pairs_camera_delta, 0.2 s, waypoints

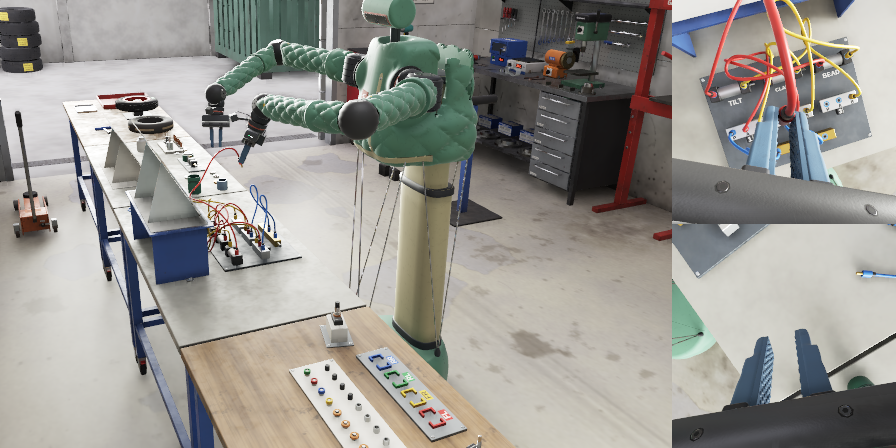R -500 -332 2785, 0 100 6, -100 1 -8, 21. L -332 -230 2364, -42 83 36, 5 -37 93, 12. Base. Camera 1866, 2 -92 -38

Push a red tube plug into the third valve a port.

R: position x=+1 y=+2 z=+1 rotation rx=+0.1 ry=+0.0 rz=+0.0 | L: position x=-11 y=-11 z=+63 rotation rx=+0.0 ry=-8.8 rz=-1.0 grip=-12 | base forward=+0 left=+0 turn_left=+0.0
